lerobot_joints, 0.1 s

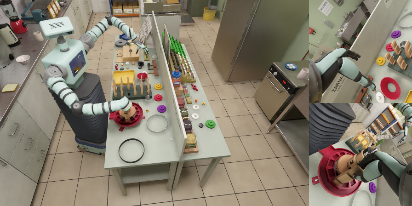R joints 63 44 -44 61 144 -114 -48, 526 -201 214, -1 4 -100, -36 93 4, 16, tips 13 25 104, 18 54 106, 3 53 105. L joints 88 94 -81 113 97 -67 64, 492 345 343, 0 0 -100, -100 0 0, 81, tips 13 10 103, 18 -89 104, 3 -90 105. Torso joints 323. Base. Camera 937 -976 1221, -16 65 -74, 97 24 0
{"right_j1.pos": 63.3, "right_j2.pos": 43.9, "right_j3.pos": -43.8, "right_j4.pos": 61.2, "right_j5.pos": 144.3, "right_j6.pos": -113.8, "right_j7.pos": -48.1, "right_grip.pos": 20, "right_thumb_x.pos": 12.8, "right_thumb_y.pos": 24.9, "right_thumb_z.pos": 104.4, "right_index_x.pos": 17.8, "right_index_y.pos": 53.5, "right_index_z.pos": 105.6, "right_middle_x.pos": 3.4, "right_middle_y.pos": 53.0, "right_middle_z.pos": 105.5, "left_j1.pos": 88.4, "left_j2.pos": 93.6, "left_j3.pos": -80.6, "left_j4.pos": 113.0, "left_j5.pos": 96.9, "left_j6.pos": -66.6, "left_j7.pos": 64.4, "left_grip.pos": 100, "left_thumb_x.pos": 12.7, "left_thumb_y.pos": 10.3, "left_thumb_z.pos": 103.3, "left_index_x.pos": 17.8, "left_index_y.pos": -89.0, "left_index_z.pos": 104.3, "left_middle_x.pos": 3.4, "left_middle_y.pos": -89.5, "left_middle_z.pos": 105.3, "t1.pos": 323.1, "forward.pos": 0.0, "left.pos": 0.0, "turn_left.pos": 0.0}

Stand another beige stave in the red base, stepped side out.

{"right_j1.pos": 63.8, "right_j2.pos": 44.2, "right_j3.pos": -43.9, "right_j4.pos": 61.4, "right_j5.pos": 145.0, "right_j6.pos": -114.2, "right_j7.pos": -47.5, "right_grip.pos": 20, "right_thumb_x.pos": 12.9, "right_thumb_y.pos": 25.0, "right_thumb_z.pos": 104.5, "right_index_x.pos": 17.8, "right_index_y.pos": 54.6, "right_index_z.pos": 105.6, "right_middle_x.pos": 3.4, "right_middle_y.pos": 54.1, "right_middle_z.pos": 105.5, "left_j1.pos": 88.4, "left_j2.pos": 93.6, "left_j3.pos": -80.6, "left_j4.pos": 113.0, "left_j5.pos": 96.9, "left_j6.pos": -66.5, "left_j7.pos": 64.4, "left_grip.pos": 100, "left_thumb_x.pos": 12.7, "left_thumb_y.pos": 10.3, "left_thumb_z.pos": 103.3, "left_index_x.pos": 17.8, "left_index_y.pos": -89.0, "left_index_z.pos": 104.3, "left_middle_x.pos": 3.4, "left_middle_y.pos": -89.5, "left_middle_z.pos": 105.3, "t1.pos": 323.1, "forward.pos": -0.1, "left.pos": 0.1, "turn_left.pos": 0.0}
